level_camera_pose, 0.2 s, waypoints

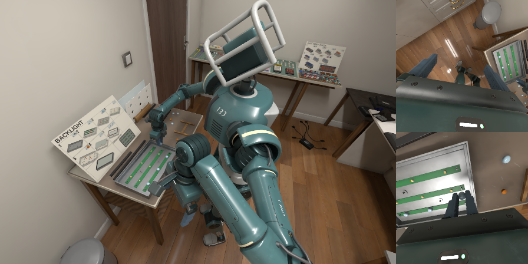R -186 808 738, 0 100 0, 38 0 93, 17. L -37 499 229, -20 97 -12, -50 0 86, 110. Base. Camera 884, 4 69 72, 100 -5 0
R454702435500600500538500593017 L491625307480597488450500586110 B500500500

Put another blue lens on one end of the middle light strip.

R452704427500600501537500593013
